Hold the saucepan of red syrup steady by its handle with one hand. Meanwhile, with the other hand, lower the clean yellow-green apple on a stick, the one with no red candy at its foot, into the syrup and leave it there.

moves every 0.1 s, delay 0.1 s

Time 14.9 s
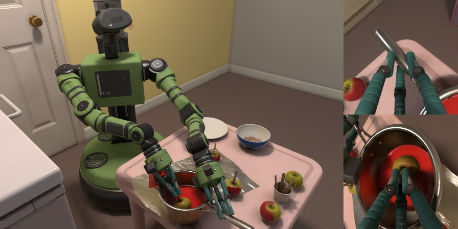C530 R501660400551567446419517444005e415622471 L536654375530547417408492462023e518639491

hold
hold
R500501500
R500502500500500500516
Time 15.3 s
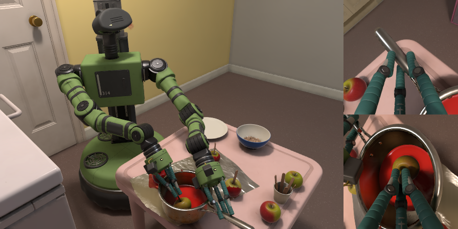C530 R501660400551567446419517444005e415622471 L536654375530547417408492462023e518639491

hold
hold
hold
hold
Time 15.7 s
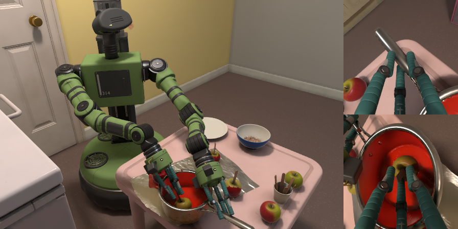C530 R501660401551567446419517444022e415622471 L536654375530547417408492462023e518639491

R498497501
R497491503
R494482506500500500503
R492473509500500500509
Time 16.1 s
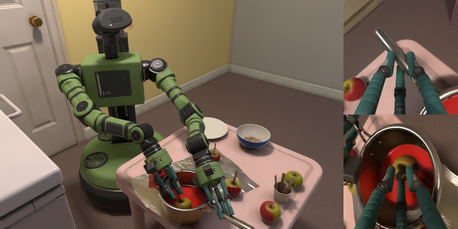C530 R501659401551567446419517444022e414622470 L536654375530547417408492462023e518639491

R489464511
R487456513500500500511
R485449515
R484445517500500500512 L500502501501500500521
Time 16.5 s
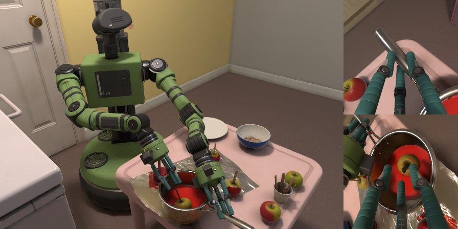C530 R498649404551567446419517444041e407620466 L536654375530547417408492462023e518639491

R483444518
R483448518501500500506 L500501501
R486457516 L500494501
R489468512 L499489504
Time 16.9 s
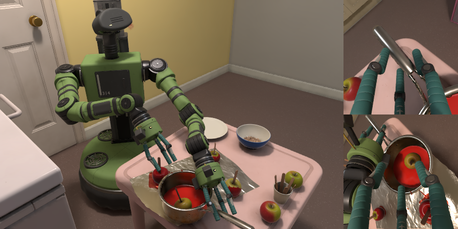C530 R493632409551567446419517444059e400614463 L536655375530548418408492462044e518639491

R493481507 L497481508
L496473513500500500511
L493464517
L492458521500500500525
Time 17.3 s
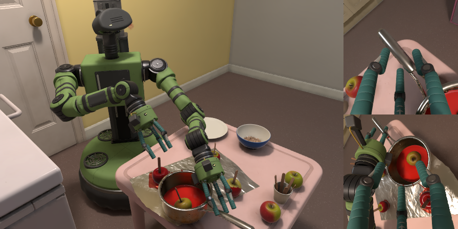C530 R490624412551567446419517445058e398610461 L535650377530548418408492462044e520639492

L491455524
L491455525500500500505
L493463521
L495472516
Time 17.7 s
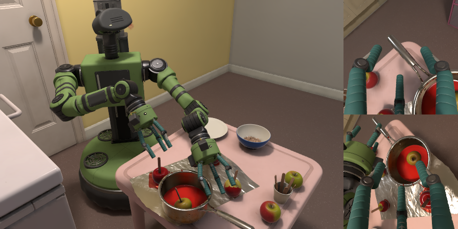C530 R490624412551567446419518445058e398610461 L533637384530548418408492462074e525637495

L497484509
hold
L499497502
hold
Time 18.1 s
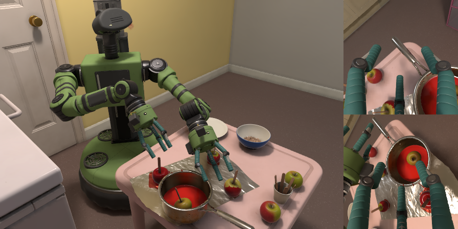C530 R490624412551567446419518445058e398610461 L531630388530548418408492462074e527635495

hold
hold
hold
hold
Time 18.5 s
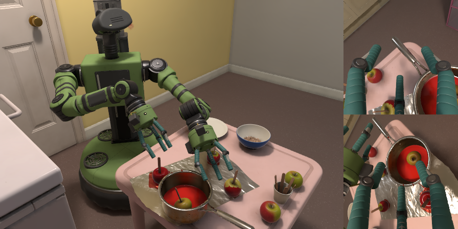C530 R490624412551567446419517445058e398610461 L531629388530548418408492462074e527635495

hold
hold
hold
hold
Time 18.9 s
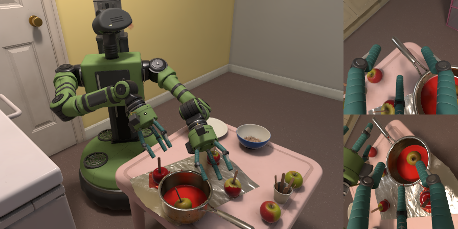C530 R490624412551567446419517445058e398610461 L531629388530548418408492462074e527635495

hold
hold
hold
hold
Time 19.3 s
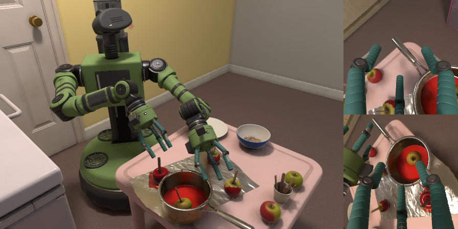C530 R490624412551567446419517445058e398610461 L531629388530548418408492462074e527635495

hold
hold
hold
hold
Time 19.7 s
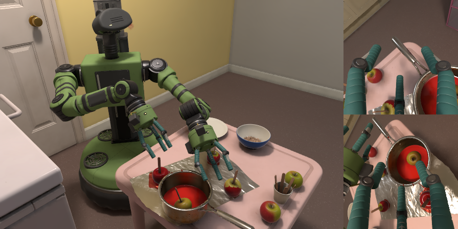C530 R490624412551567446419517445058e398610461 L531629388530548418408492462074e527635495

done
